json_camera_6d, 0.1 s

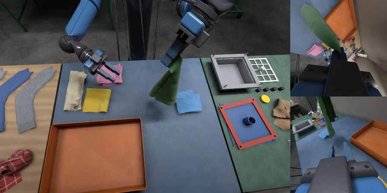R -135 -91 579, 80 57 18, -48 80 -37, 32. L 66 -106 385, -54 65 53, -47 29 -83, 6. Base. Camera 704, 6 -39 -92
{"right": {"position": [-0.135, -0.091, 0.579], "rotation": [0.356, -0.211, -0.911, -0.478, 0.796, -0.371], "gripper": 0.032}, "left": {"position": [0.066, -0.106, 0.385], "rotation": [0.697, 0.702, -0.148, -0.470, 0.290, -0.834], "gripper": 0.006}, "base": [0.000, 0.000, 0.000]}

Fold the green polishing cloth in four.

{"right": {"position": [-0.135, -0.091, 0.579], "rotation": [0.356, -0.211, -0.911, -0.478, 0.796, -0.371], "gripper": 0.032}, "left": {"position": [0.066, -0.106, 0.385], "rotation": [0.697, 0.701, -0.148, -0.470, 0.290, -0.834], "gripper": 0.005}, "base": [0.000, 0.000, 0.000]}
